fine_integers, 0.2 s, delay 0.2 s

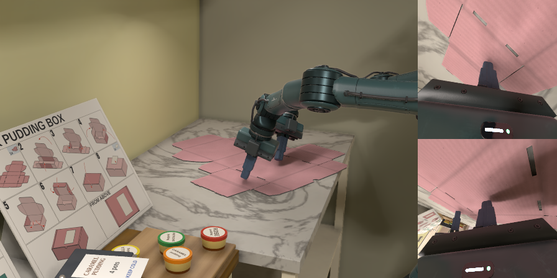R 537 -170 29, 1 58 -82, -70 -58 -41, 0. L 588 10 27, 30 0 -95, -95 0 -30, 0. Base. Camera 189 1359 549, 34 -90 -29, -93 -36 1
53709,-17014,2884,-23624,9742,3022,0,58812,1029,2673,-20620,20576,-3187,0,0,0,0

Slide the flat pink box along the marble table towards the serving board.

53651,-17015,1212,-23639,9753,3002,48,58826,1004,1030,-20613,20570,-3200,0,0,0,0
